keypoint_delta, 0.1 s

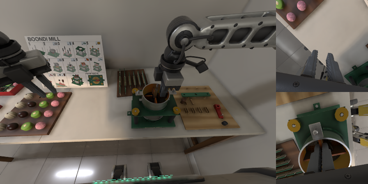R 99 282 241, 0 100 0, 4 0 -100, 4. L -307 234 206, 0 100 1, 79 0 62, 20. Base. Camera 1295, 0 75 66, 100 0 0

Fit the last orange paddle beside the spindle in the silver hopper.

R499510500501501495501501504 L500500500 B500500500
